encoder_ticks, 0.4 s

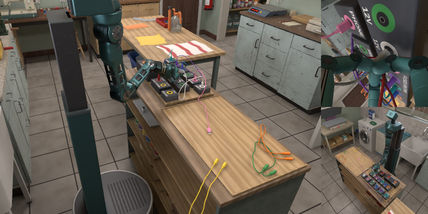R joints -33 1 109 -56 -54 -82, 541 190 972, 72 33 -61, -64 67 -38, 0, tips 0 -10 137, 5 3 133, -9 5 138. Torso joints 734. Base. Camera -169 -1155 1717, 34 77 -54, 92 -39 1
1676,2063,3287,1416,1434,1112,0,0,-10,137,5,3,133,-9,5,138,734,0,0,2048

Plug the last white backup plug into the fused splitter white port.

1675,2064,3264,1412,1436,1121,0,0,5,126,-7,-4,123,10,-6,120,733,0,0,2048
